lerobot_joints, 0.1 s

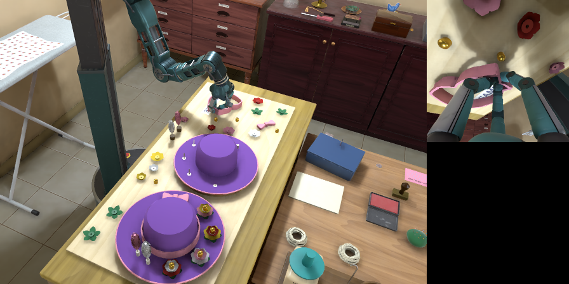R joints 41 19 107 17 -101 165, 398 -226 46, -16 17 -97, -95 26 20, 0, tips 0 -7 153, 10 6 155, -5 3 155. Torso joints 717. Base. Camera 211 -1465 1001, 11 73 -68, 99 -10 5
{"j1.pos": 40.5, "j2.pos": 19.1, "j3.pos": 106.7, "j4.pos": 17.1, "j5.pos": -100.9, "j6.pos": 164.7, "grip.pos": 0, "thumb_x.pos": 0.0, "thumb_y.pos": -6.8, "thumb_z.pos": 153.5, "index_x.pos": 10.5, "index_y.pos": 6.1, "index_z.pos": 154.7, "middle_x.pos": -5.4, "middle_y.pos": 3.1, "middle_z.pos": 154.8, "t1.pos": 716.5, "forward.pos": 0.0, "left.pos": 0.0, "turn_left.pos": 0.0}

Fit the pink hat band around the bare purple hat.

{"j1.pos": 40.5, "j2.pos": 20.2, "j3.pos": 108.0, "j4.pos": 17.2, "j5.pos": -103.3, "j6.pos": 165.4, "grip.pos": 12, "thumb_x.pos": 0.0, "thumb_y.pos": 11.7, "thumb_z.pos": 142.0, "index_x.pos": -14.3, "index_y.pos": -8.8, "index_z.pos": 137.8, "middle_x.pos": 19.5, "middle_y.pos": -10.8, "middle_z.pos": 137.0, "t1.pos": 716.5, "forward.pos": 0.0, "left.pos": 0.0, "turn_left.pos": 0.0}
